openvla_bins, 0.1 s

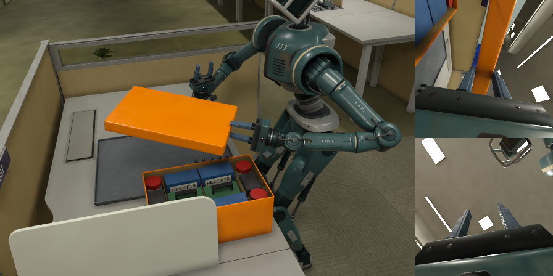R -12 -325 1694, 13 -68 -73, 84 -31 44, 60. L 87 -29 1300, -97 -21 12, 10 -80 -59, 37. Base. Camera 949, -4 -85 -53

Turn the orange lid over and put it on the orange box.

128 128 128 128 128 128 139 138 136 122 127 120 121 0 128 128 128
